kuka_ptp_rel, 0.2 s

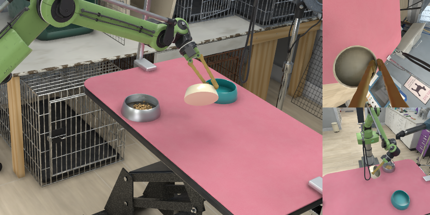R joints -5 52 113 -50 83 -46, 1014 -111 173, 18 -75 -64, 76 -31 58, 3. Torso joints 295. Camera -240 -1421 1071, 54 69 -49, 81 -58 8

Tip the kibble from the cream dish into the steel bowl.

PTP_REL {A1 2.32, A2 -0.77, A3 -0.16, A4 5.84, A5 -4.03, A6 3.07}
GRIP(0.0)
